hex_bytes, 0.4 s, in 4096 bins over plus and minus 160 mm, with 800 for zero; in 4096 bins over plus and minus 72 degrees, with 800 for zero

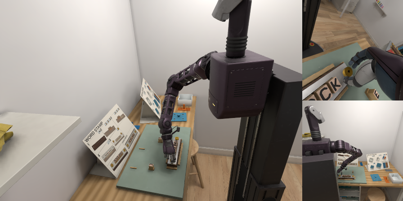R 40 758 740, -1 100 1, 10 1 -99, 30, tips 13 18 105, 20 61 105, 6 61 106, -8 34 56, -18 32 50. Base. Camera 835, -5 45 89, 99 11 0

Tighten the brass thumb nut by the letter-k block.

8067F67F87F97FD3169FA800800800800800800800800800800800800800800800800800800
